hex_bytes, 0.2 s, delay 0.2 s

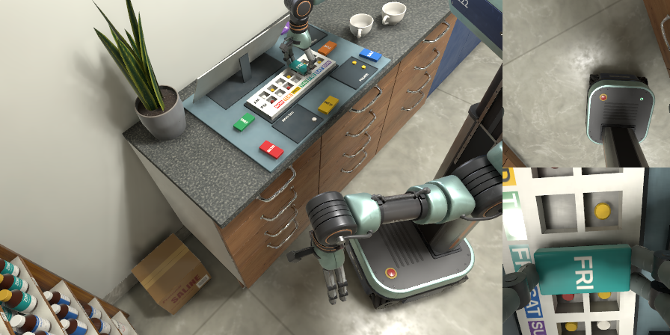R 63 855 1015, 0 100 -1, -70 0 71, 67, tips 0 -44 146, 12 40 147, -12 40 146. L 64 793 269, 0 100 0, -25 0 97, 126, tips 0 75 145, 12 -74 147, -12 -74 147. Base. Camera 918, -11 82 56, 99 13 0

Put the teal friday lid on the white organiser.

8017FE81E8008008009618008008008008008008008008007FD7FC7FF800800800000800800800800800800800800800800800800
